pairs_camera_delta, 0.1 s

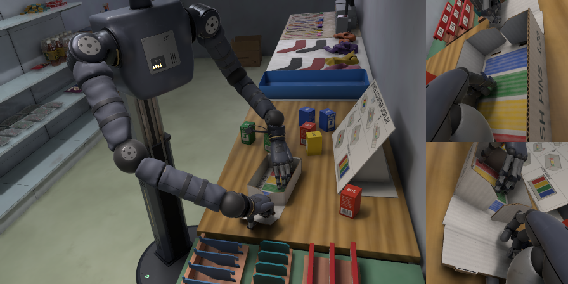R 155 252 1173, 25 75 61, 62 -61 49, 29, tips 16 17 107, 16 78 108, 6 43 74, -10 40 66, -21 39 59. L 245 134 1351, 13 88 46, -2 -46 89, 96, tips 15 10 123, 21 -106 124, 3 -102 126, -12 -107 122, -21 -38 55. Base. Camera 825, -12 -86 -49

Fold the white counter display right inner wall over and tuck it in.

R: position x=+11 y=-16 z=+11 rotation rx=+2.3 ry=+0.9 rz=-1.7 grip=-1 thumb thumb_x=+0 thumb_y=+0 thumb_z=+0 index index_x=+0 index_y=+0 index_z=+0 middle middle_x=+0 middle_y=+0 middle_z=-1 ring ring_x=+0 ring_y=+0 ring_z=+0 little little_x=+0 little_y=+0 little_z=+0 | L: position x=+2 y=+11 z=+12 rotation rx=+2.0 ry=-0.7 rz=+0.3 thumb thumb_x=+1 thumb_y=-1 thumb_z=+0 index index_x=+0 index_y=+0 index_z=+1 middle middle_x=-3 middle_y=-1 middle_z=+2 ring ring_x=-1 ring_y=+0 ring_z=+0 little little_x=+0 little_y=+0 little_z=+0 | base forward=+0 left=+0 turn_left=+0.0
